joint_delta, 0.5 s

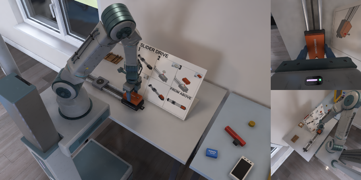R joints 64 34 40 141 -62 24 -58, 338 -147 63, 0 0 -100, 100 -1 0, 55. Torso joints 600. Base. Camera -325 -625 960, 57 39 -72, 57 -82 0

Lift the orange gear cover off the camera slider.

R580462588497600546403490 B500500500
